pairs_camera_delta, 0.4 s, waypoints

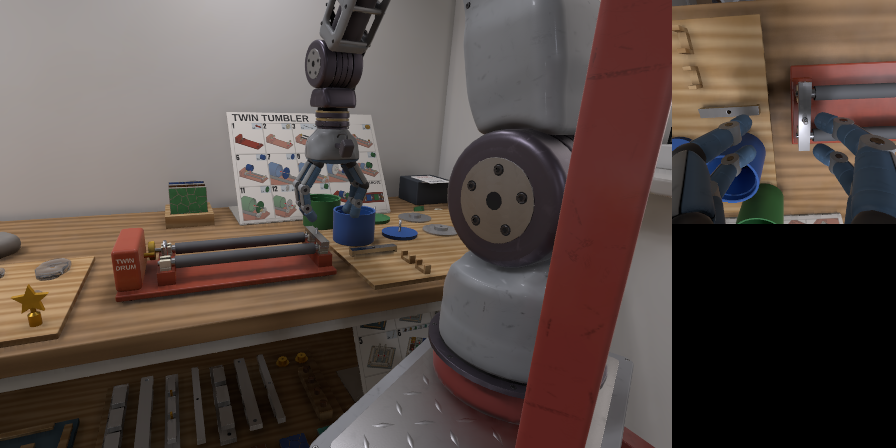R -10 -26 748, -3 96 29, -94 8 -33, 63, tips 18 -40 146, 18 39 147, -18 40 146, -18 -39 147. Base. Camera 290, 3 -96 -28

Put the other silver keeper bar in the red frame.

position x=+43 y=-13 z=+20 rotation rx=+1.6 ry=-1.0 rz=+0.3 grip=+34 thumb thumb_x=+0 thumb_y=-18 thumb_z=+0 index index_x=+0 index_y=+19 index_z=+0 middle middle_x=+0 middle_y=+18 middle_z=+0 ring ring_x=+0 ring_y=-19 ring_z=+0
